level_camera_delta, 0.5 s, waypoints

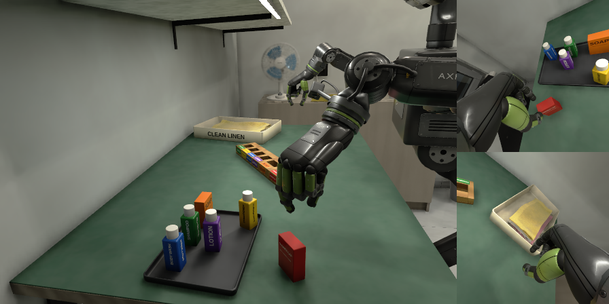R 276 232 1310, -1 100 1, -94 -1 34, 14, tips 15 27 124, 15 68 125, 6 43 74, -10 40 66, -21 39 59. L 108 250 467, -1 100 0, 93 1 38, 14, tips 15 -26 124, 15 -67 125, 6 -44 74, -10 -40 66, -22 -39 59. Base. Camera 382, -2 32 95, 100 5 0

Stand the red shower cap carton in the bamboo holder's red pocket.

R500501502500500500500t500499500i500500500m500500500r500500500l500500500 L500499502500500500499t500500500i500500500m500500500r500500499l501500499 B493528492
